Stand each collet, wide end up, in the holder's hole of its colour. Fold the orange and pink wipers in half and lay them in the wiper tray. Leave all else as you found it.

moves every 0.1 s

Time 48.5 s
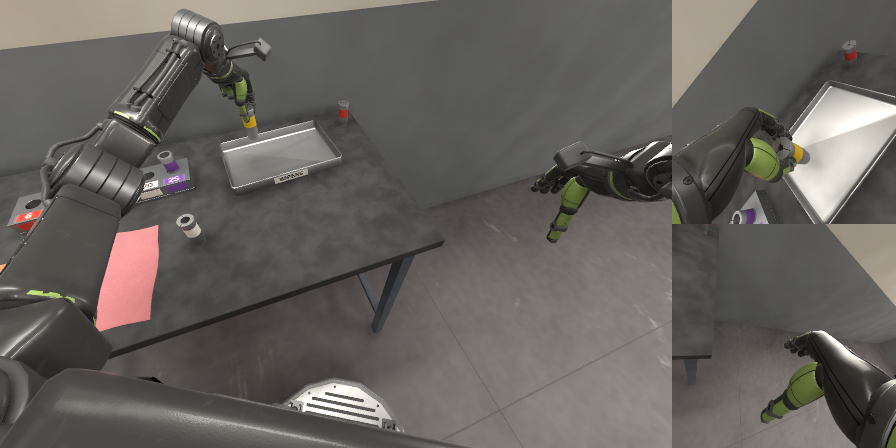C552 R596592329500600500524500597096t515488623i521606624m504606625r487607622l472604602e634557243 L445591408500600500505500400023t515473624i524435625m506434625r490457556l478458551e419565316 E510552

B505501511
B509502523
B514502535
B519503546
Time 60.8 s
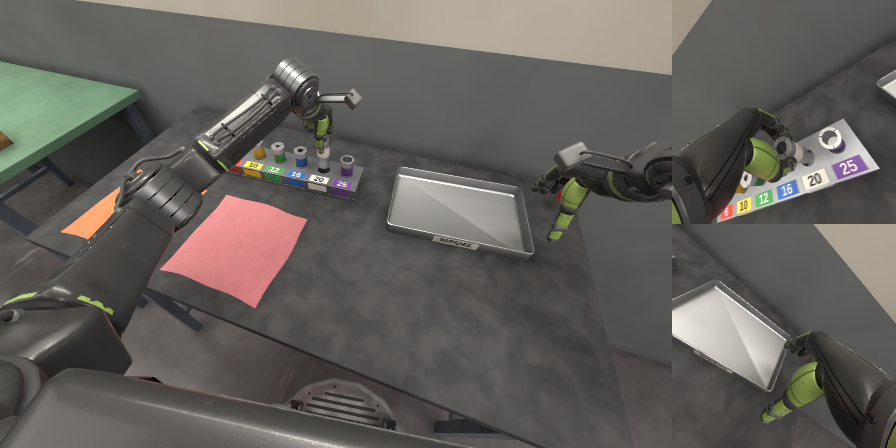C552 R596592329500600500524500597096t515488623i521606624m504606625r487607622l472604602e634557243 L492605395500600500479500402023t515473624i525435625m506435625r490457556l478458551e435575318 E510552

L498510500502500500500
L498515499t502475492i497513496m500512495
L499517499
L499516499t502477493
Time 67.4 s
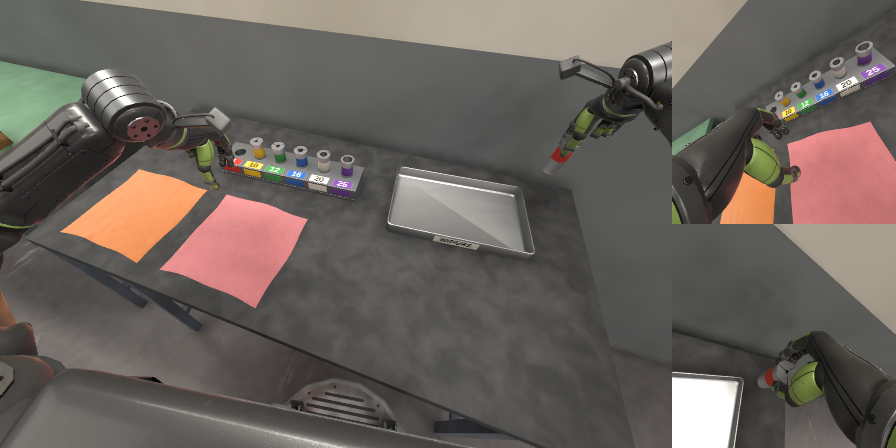C552 R625591375501600501560499580023t515527624i524564625m506565625r491541558l479541552e617556278 L442592354499600500494500400053t515487625i524420626m507419625r490459566l478461560e383570285 E510552

R450497514500491500500t502526491r499501499l500501498
R450496514500491500500t502525491i497487496r499501499
R451496514500491500500
R451496514500491500500
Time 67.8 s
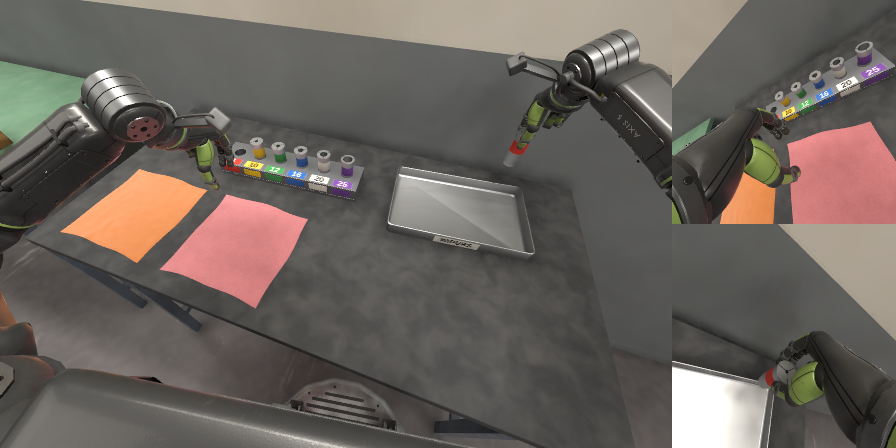C552 R604590382501600500548499588023t515527624i523565625m505565625r490542557l478541551e610556285 L443592353500600500494500400053t515487625i524420626m507419625r490459566l478461560e383570285 E510552

R451496514500491501500t502526490i498486495r500502499
R451496514500492501500
R451497513500492500500t502527490i498485495
R453497513500491500500t503529489i498485495m501486494e472500518
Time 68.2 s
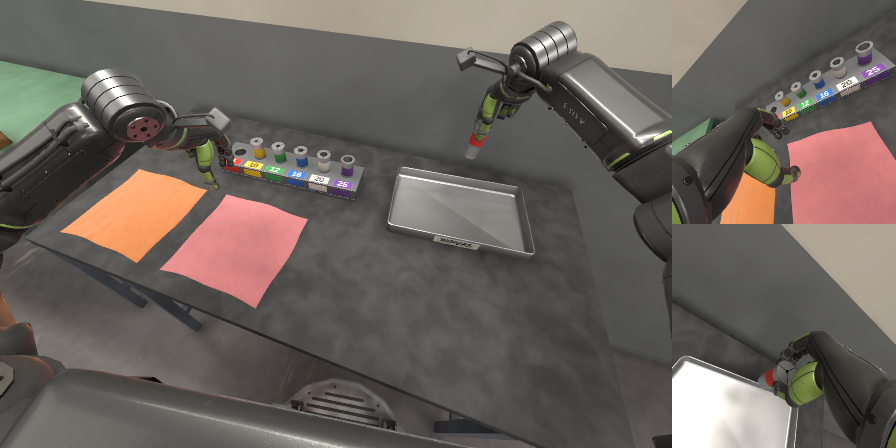C553 R581590388500600500536500593023t515527624i523565625m505565625r490543556l478542551e600555293 L443592353500600500494500400053t515487625i524420626m507419625r490459566l478461560e384570285 E510552

R461497511501493500500e475502515
R471497507501495500500 Le499498500
R485497503500497500500
hold
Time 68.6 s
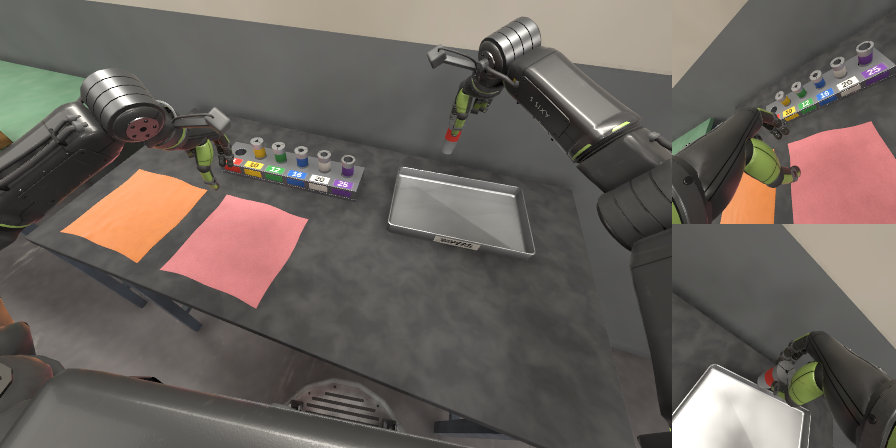C553 R571589391501600500530500596023t515527624i524565625m507565625r490543556l478542551e593555297 L443592353500600500494500400053t515487625i524420626m507419625r490459566l478461560e384569284 E510552

hold
hold
hold
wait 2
R502498497
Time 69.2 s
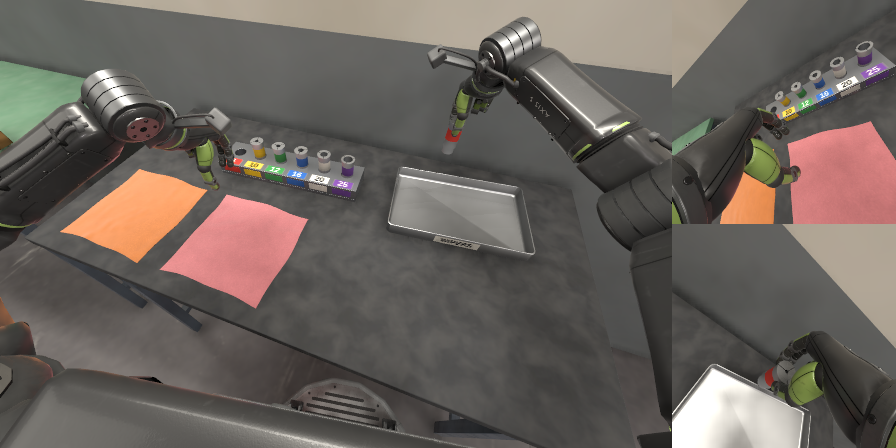C553 R571589391500600500530500596023t515527624i524565625m507565625r490543556l478542551e592555297 L443592353500600500494500400053t515487625i524420626m507419625r490459566l478461560e383569284 E510552

hold
hold
hold
R500497499
B500503500
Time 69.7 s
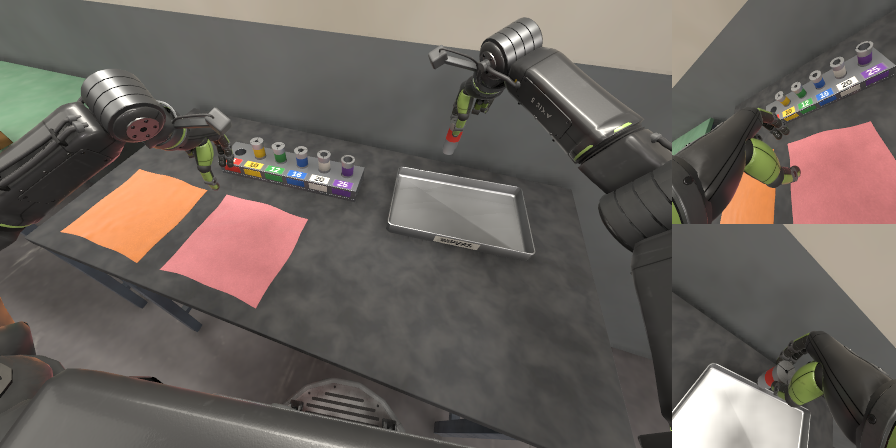C553 R571589391500600500530500595023t515527624i524565625m507565625r490543556l478542551e593555297 L443592353500600500494500400053t515487625i524420626m507419625r490459566l478461560e383569284 E510552

Rt502528490 B500509500
B499515500
B499521500
B499527500
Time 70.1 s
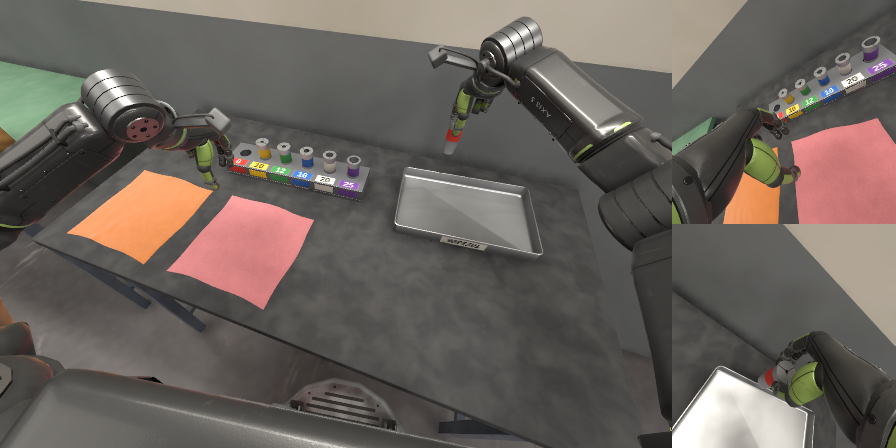C552 R571589391500600500530500595023t515527624i524564625m507565625r490543556l478542551e592555297 L442592353499600500494500400053t515487625i524420626m507419625r490459566l478461560e382569284 E510552

B499532500
B499537501
B498542501
B498546500
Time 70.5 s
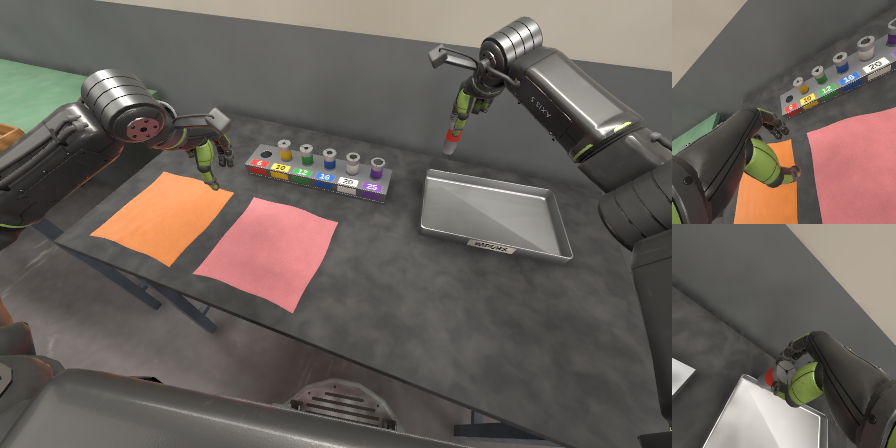C553 R571589391500600500530500595023t515527624i524564625m507565625r490543556l478542551e592555297 L442592353499600500494500400053t515487625i524420626m507419625r490459566l478461560e383569284 E510552

B498550500
B498554501
B498557501
B498559500
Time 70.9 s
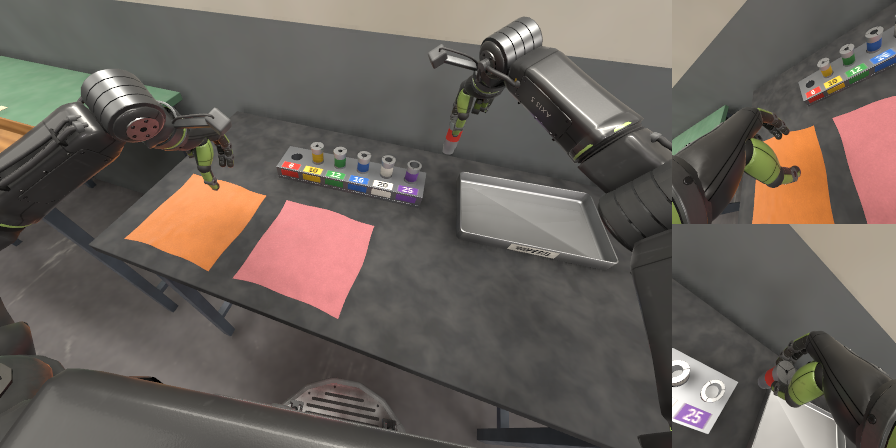C552 R571589391500600500530500595023t515527624i524564625m507565625r490543556l478542551e592555297 L442592353499600500494500400053t515487625i524420626m507419625r490459566l478461560e383569284 E510552

B498561500
B498562500
B498563501
B498563501
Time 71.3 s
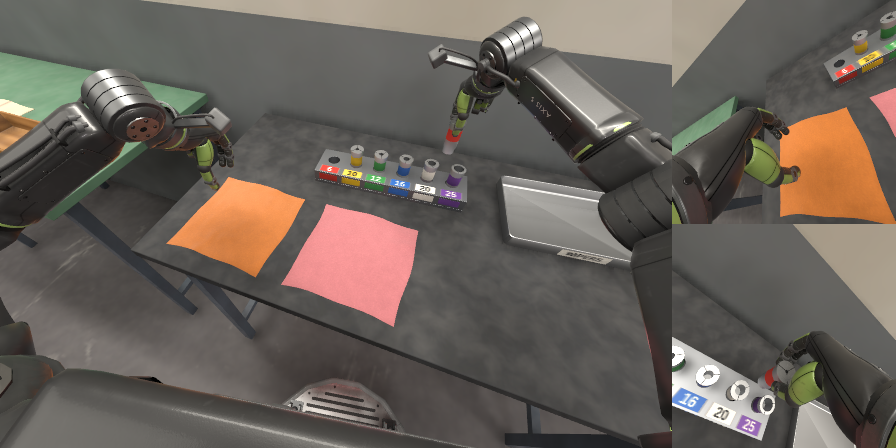C553 R571589391500600500530500595023t515527624i524564625m507565625r490543556l478542551e593555297 L443592353500600500494500400053t515487625i524420626m507419625r490459566l478461560e383569284 E510552

B498562501
B497561500
B497560500
B498557500
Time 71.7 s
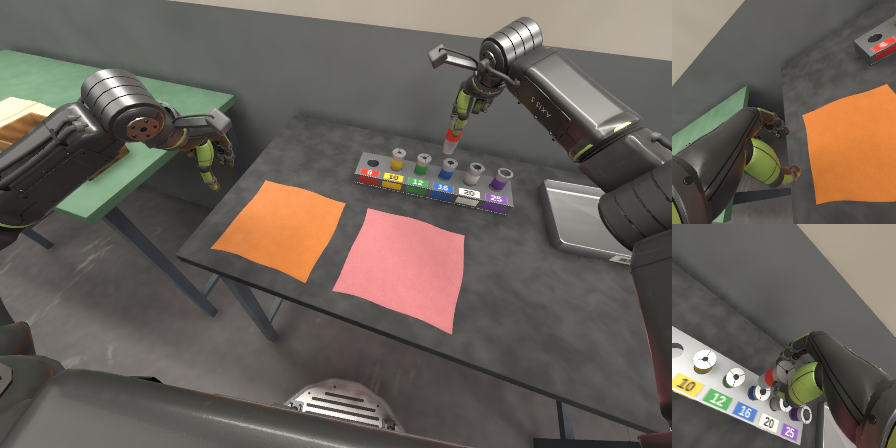C553 R571589391500600500530500595023t515527624i524564625m507565625r490543556l478542551e593555297 L443592353500600500494500400053t515487625i524420626m507419625r490459566l478461560e384569284 E510552

B498554501
B498551501
B499548500
B499543500
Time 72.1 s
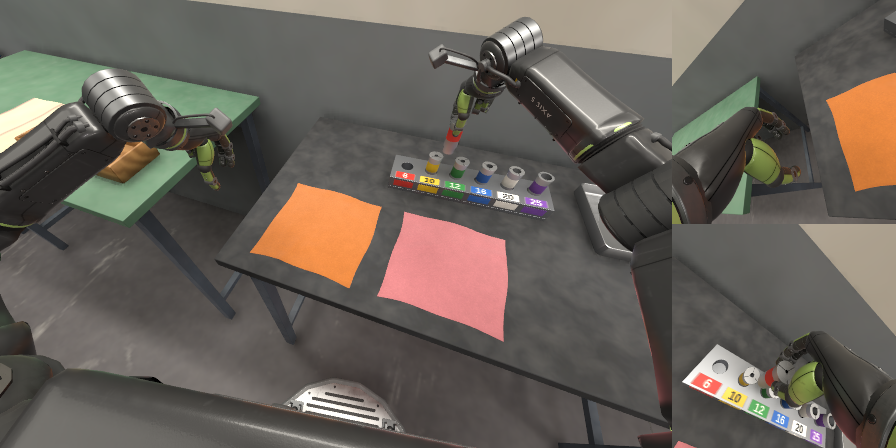C552 R572589391500600500530500595023t515527624i524564625m507565625r490543556l478542551e593555297 L443592353500600500494500400053t515487625i524420626m507419625r490459566l478461560e384569285 E510552

B498538500
B498533500
B499528500
B500522500
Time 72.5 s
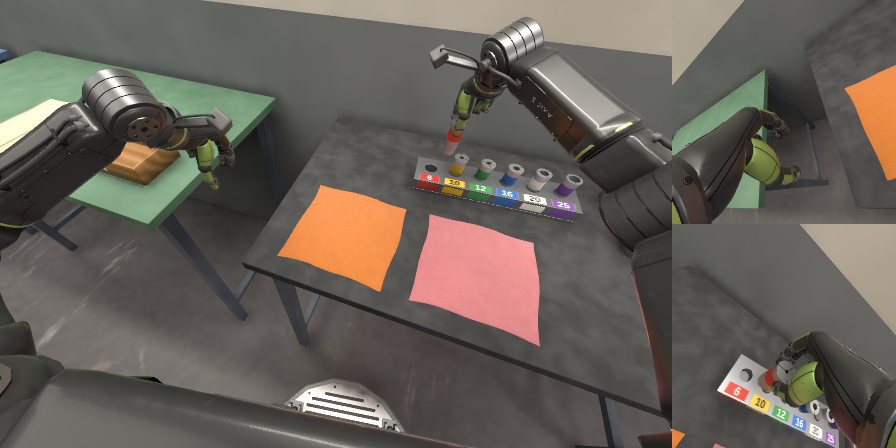C552 R572589391501600500530500595023t515527624i524564625m507565625r490543556l478542551e594555297 L443592353500600500494500400053t515487625i524420626m507419625r490459566l478461560e384569285 E510552

B500516500
B500510500
hold
hold
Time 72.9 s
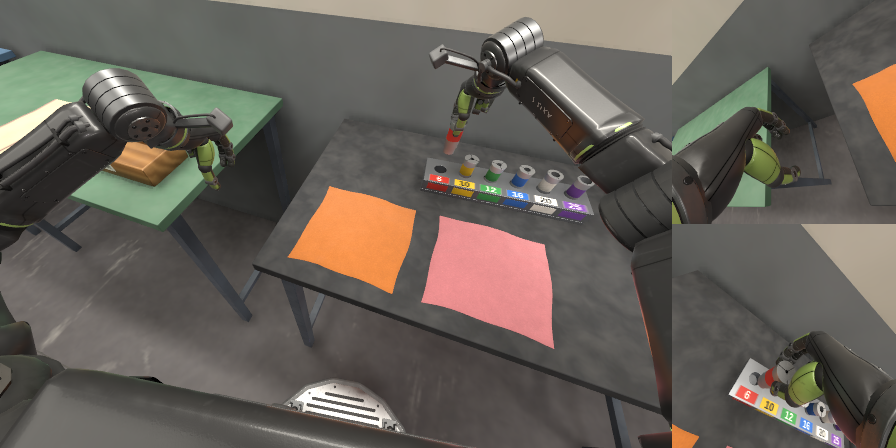C553 R572589391501600500530500595023t515527624i524564625m507565625r490543556l478542551e594555297 L443592353500600500494500400053t515487625i524420626m507419625r490459566l478461560e385569284 E510552

hold
hold
hold
hold
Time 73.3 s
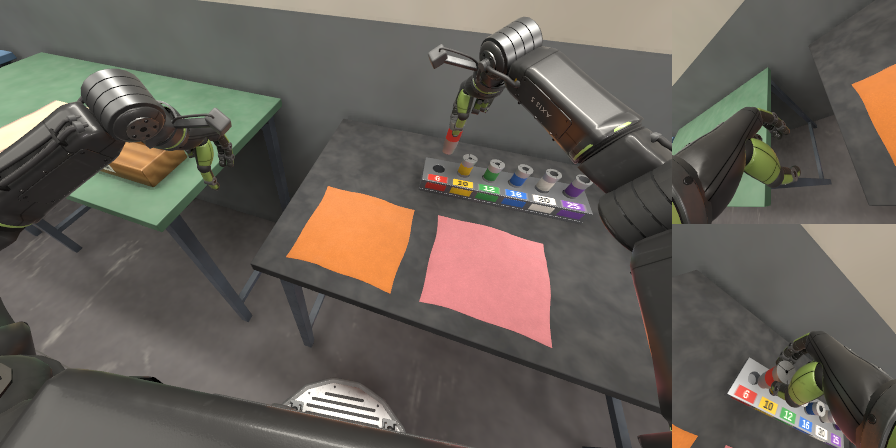C552 R571589391500600500530500595023t515527624i524564625m507565625r490543556l478542551e592555297 L442592353500600500494500400053t515487625i524420626m507419625r490459566l478461560e383569284 E510552

hold
hold
hold
R511501504
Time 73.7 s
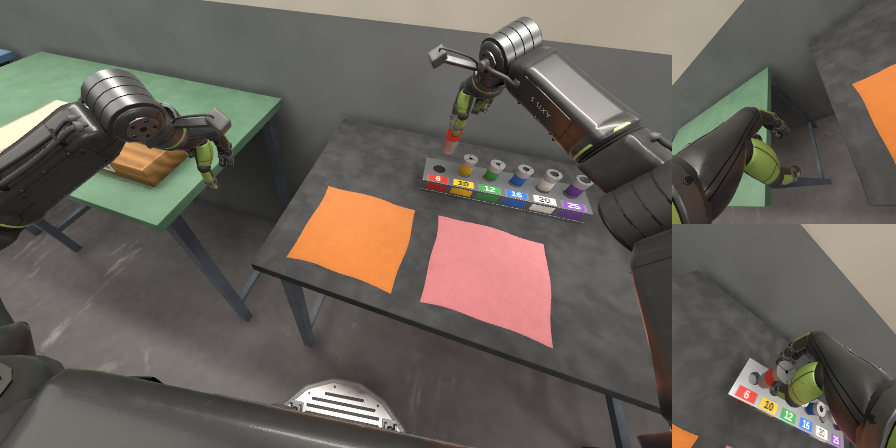C553 R571589391500600500530500595023t515527624i524564625m507565625r490543556l478542551e593555297 L443592353500600500494500400053t515487625i524420626m507419625r490459566l478461560e383569284 E510552

R519506510
R516518509
R509529504
R504531501
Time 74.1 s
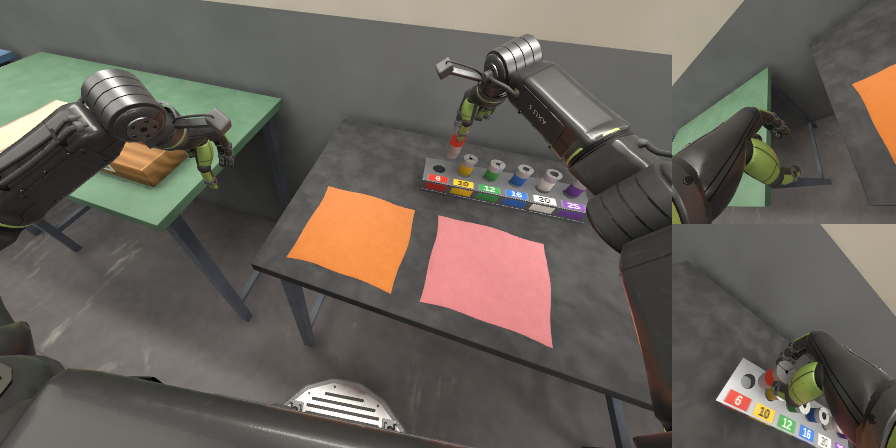C553 R577598395500600500530500596023t515527624i524564625m507565625r490543556l478542551e591558298 L443592353500600500494500400053t515487625i524420626m507419625r490459566l478461560e383569284 E510552

R502525499
R500513498
hold
R500497498
